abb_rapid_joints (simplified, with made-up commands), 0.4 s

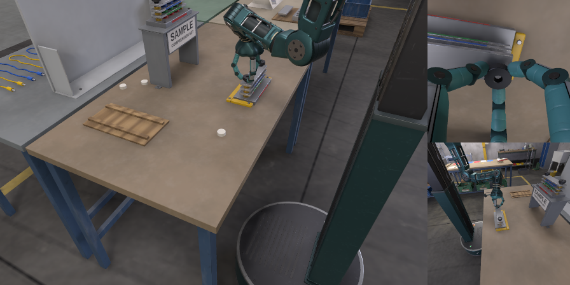R joints 22 3 97 -40 -96 -98, 350 -188 903, 1 0 -100, 35 94 0, 28, tips 0 -23 152, 19 11 152, -19 11 152. Torso joints 828. Base. Camera -4 763 1442, 35 -67 -65, -89 -45 -2
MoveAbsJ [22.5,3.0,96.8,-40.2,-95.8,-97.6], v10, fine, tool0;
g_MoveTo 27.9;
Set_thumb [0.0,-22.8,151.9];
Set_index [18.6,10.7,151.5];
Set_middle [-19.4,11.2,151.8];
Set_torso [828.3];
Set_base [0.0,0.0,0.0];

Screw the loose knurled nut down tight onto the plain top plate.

MoveAbsJ [23.2,7.7,91.0,-40.1,-108.7,-81.2], v60, fine, tool0;
g_MoveTo 28.6;
Set_thumb [0.0,-23.7,151.9];
Set_index [19.8,10.8,151.7];
Set_middle [-20.4,11.7,151.8];
Set_base [-0.1,0.0,0.0];
